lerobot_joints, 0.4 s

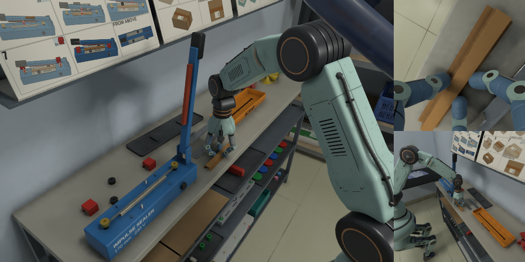R joints 24 22 98 6 50 -28, 440 -201 858, 0 0 -100, 100 1 0, 24, tips 0 -20 147, 18 10 147, -17 10 147. Torso joints 165. Base. Camera 51 498 1489, 47 -68 -57, -82 -58 1
{"j1.pos": 24.1, "j2.pos": 22.3, "j3.pos": 98.2, "j4.pos": 5.9, "j5.pos": 49.6, "j6.pos": -28.2, "grip.pos": 17, "thumb_x.pos": 0.0, "thumb_y.pos": -19.8, "thumb_z.pos": 146.9, "index_x.pos": 17.8, "index_y.pos": 10.3, "index_z.pos": 146.6, "middle_x.pos": -17.2, "middle_y.pos": 10.0, "middle_z.pos": 146.6, "t1.pos": 165.2, "forward.pos": 0.0, "left.pos": 0.0, "turn_left.pos": 0.0}

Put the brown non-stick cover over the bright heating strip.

{"j1.pos": 24.1, "j2.pos": 22.3, "j3.pos": 98.2, "j4.pos": 5.9, "j5.pos": 49.6, "j6.pos": -28.2, "grip.pos": 2, "thumb_x.pos": 0.0, "thumb_y.pos": -10.7, "thumb_z.pos": 143.0, "index_x.pos": 9.3, "index_y.pos": 5.5, "index_z.pos": 142.5, "middle_x.pos": -8.4, "middle_y.pos": 4.4, "middle_z.pos": 142.8, "t1.pos": 165.2, "forward.pos": 0.0, "left.pos": 0.0, "turn_left.pos": 0.0}
